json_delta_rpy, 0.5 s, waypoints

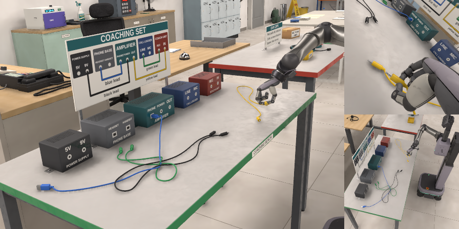R 449 103 44, -11 24 -97, 90 44 0, 0, tips 14 30 89, 16 47 91, 4 33 54, -8 34 52. Base. Camera -90 1505 546, 55 -76 -34, -82 -57 -6

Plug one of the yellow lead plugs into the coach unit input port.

{"arm": {"position": {"x": 55.0, "y": -90.4, "z": 10.3}, "rotation": {"roll": 0.0, "pitch": -0.2, "yaw": -43.1}, "grip": 0.01, "thumb": {"thumb_x": 5.3, "thumb_y": 26.5, "thumb_z": -20.6}, "index": {"index_x": 6.3, "index_y": -25.8, "index_z": -22.8}, "middle": {"middle_x": 0.0, "middle_y": -0.1, "middle_z": 0.0}, "ring": {"ring_x": 0.0, "ring_y": 0.0, "ring_z": -0.1}}, "base": {"forward": -0.4, "left": -0.6, "turn_left": 0.0}}
